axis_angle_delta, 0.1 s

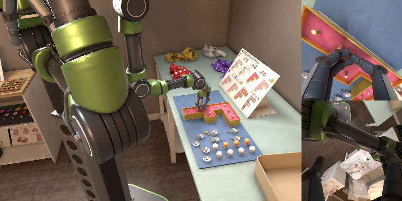R 234 -344 1599, 0 0 -100, 100 0 0, 126, tips 0 -75 146, 12 74 147, -12 74 147. L 302 531 863, -1 -3 -100, 41 91 -3, 0, tips 0 6 142, 12 -11 146, -12 -3 142. Base. Camera 625 -626 1736, -42 71 -56, 89 45 -9

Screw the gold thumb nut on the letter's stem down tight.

right position: 0.0 0.1 0.0; rotation: -0.76 -0.65 0.05 0.1
left position: -0.2 -0.1 -0.5; rotation: 0.32 -0.49 -0.81 0.7; gripper: 1.5; thumb: 0.0 1.2 0.4; index: 0.0 -0.4 0.0; middle: 0.0 -1.2 0.4
base: 0.0 0.0 0.0
